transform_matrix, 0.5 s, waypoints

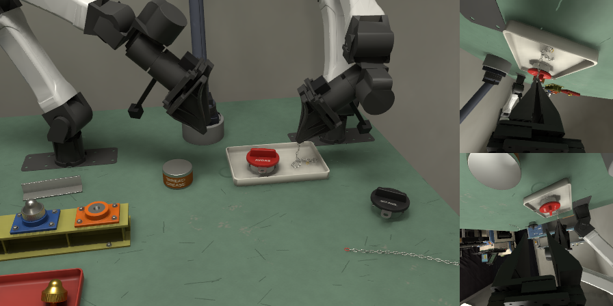R 175 -20 122, 24 73 -64, -94 33 3, 36. L 164 188 65, -13 -76 -64, 99 -5 -14, 2. Camera 969 -110 541, -84 15 -52, 17 98 1
right matrix: -0.234 -0.942 0.240 0.175 -0.596 0.333 0.731 -0.020 -0.769 0.028 -0.639 0.122; gripper: 0.036
left matrix: -0.075 0.988 -0.133 0.164 0.648 -0.053 -0.759 0.188 -0.758 -0.143 -0.637 0.065; gripper: 0.002

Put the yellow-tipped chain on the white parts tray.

right matrix: -0.233 -0.942 0.241 0.175 -0.595 0.334 0.731 -0.020 -0.769 0.027 -0.638 0.122
left matrix: 0.003 0.992 -0.127 0.172 0.650 -0.099 -0.754 0.188 -0.760 -0.080 -0.645 0.038; gripper: 0.000
